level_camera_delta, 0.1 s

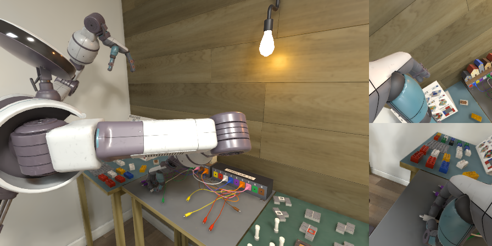R -176 572 895, -19 96 -20, -73 0 68, 0, tips 25 43 132, 27 69 135, 9 54 84. L -358 -77 1109, 0 100 0, -69 0 -73, 119, tips 21 14 152, 30 -130 154, 6 -130 154. Base. Camera 570, 0 22 98, 100 2 0

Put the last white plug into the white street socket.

R500498500500500500500t501513495i502488494m500500497 L500500500
